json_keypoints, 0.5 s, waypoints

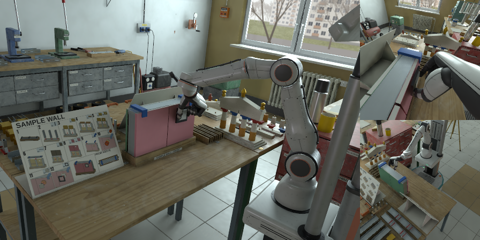R 690 -69 208, 44 -6 -89, -15 -99 -1, 26, tips 16 33 176, 20 100 178, 9 61 106, -14 57 94, -30 56 85. Base. Camera -181 1142 759, 55 -75 -36, -78 -62 9
{"arm": {"points": [636.9, -61.7, 314.9, 693.7, -46.1, 207.8, 686.8, -91.9, 207.5], "thumb": [16.2, 33.0, 176.3], "index": [20.3, 99.8, 177.6], "middle": [9.1, 61.5, 105.6], "ring": [-13.9, 57.3, 93.7], "little": [-30.3, 55.6, 84.9]}, "base": [0.0, 0.0, 0.000]}

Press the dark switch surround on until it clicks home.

{"arm": {"points": [623.4, -65.8, 312.5, 684.1, -34.2, 208.0, 676.0, -103.4, 205.6], "thumb": [31.7, 16.7, 176.2], "index": [24.4, 117.8, 178.4], "middle": [9.0, 61.5, 105.7], "little": [-30.0, 55.6, 85.1]}, "base": [1.7, -0.4, -0.001]}
